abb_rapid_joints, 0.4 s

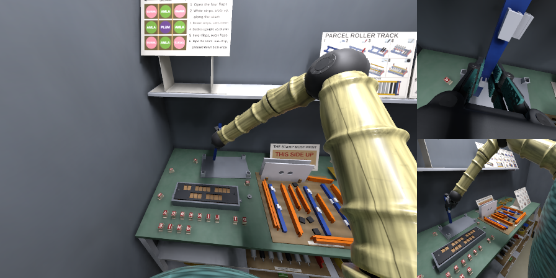R joints 121 6 34 99 -136 -39 -49, 905 24 239, 77 6 -63, -1 -99 -12, 20. Torso joints 791. Base. Camera 138 8 806, 81 8 -58, 10 -100 0
MoveAbsJ [121.4,6.2,33.5,99.3,-135.9,-39.0,-48.7], vmax, fine, tool0;
g_MoveTo 19.7;
Set_torso [791.2];
Set_base [0.0,0.0,0.0];

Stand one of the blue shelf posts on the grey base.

MoveAbsJ [114.4,-2.6,34.9,89.4,-147.7,-48.2,-46.0], vmax, fine, tool0;
g_MoveTo 7.9;
